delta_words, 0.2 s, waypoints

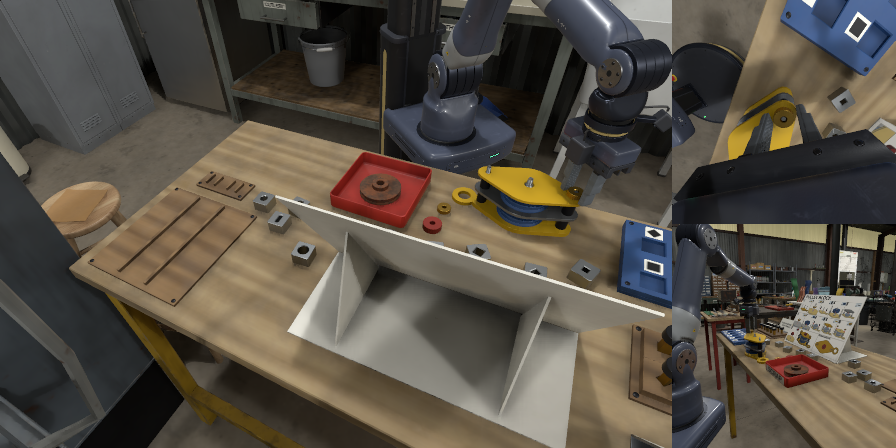R 401 507 568, 0 100 -1, 29 -1 -96, 36. Camera 607, -4 70 71, 100 6 0

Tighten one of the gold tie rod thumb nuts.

R left 1 ccw 30 tipleft 1
